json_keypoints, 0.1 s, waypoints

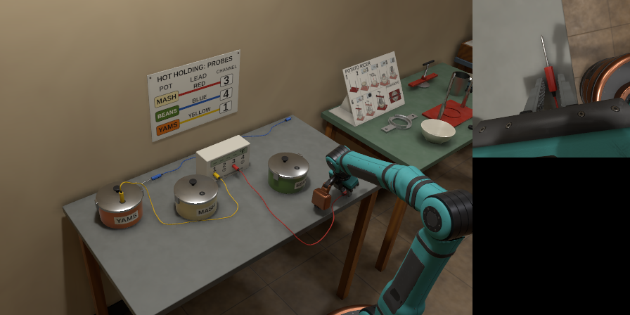R 497 -207 16, 4 -41 -91, -100 -9 0, 25. Base. Camera -412 1015 1234, 65 -48 -59, -56 -82 4
{"arm": {"points": [492.5, -158.5, 125.7, 519.6, -205.3, 16.3, 475.3, -209.5, 16.1]}, "base": [0.0, 0.0, 0.000]}

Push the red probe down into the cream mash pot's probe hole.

{"arm": {"points": [492.4, -158.5, 125.8, 507.1, -206.4, 16.4, 487.2, -208.2, 16.3]}, "base": [0.4, -0.2, 0.000]}
